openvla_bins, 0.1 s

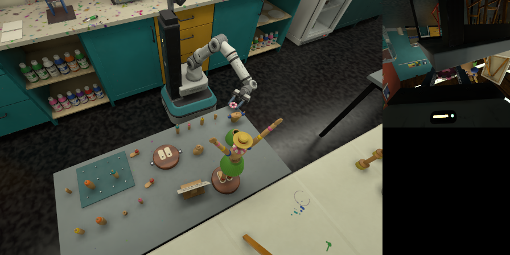R 264 -137 1220, -62 65 -44, 78 52 -35, 47. Base. Camera 1662, 1 -57 -82

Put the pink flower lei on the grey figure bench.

128 130 130 128 128 128 86 128 128 128
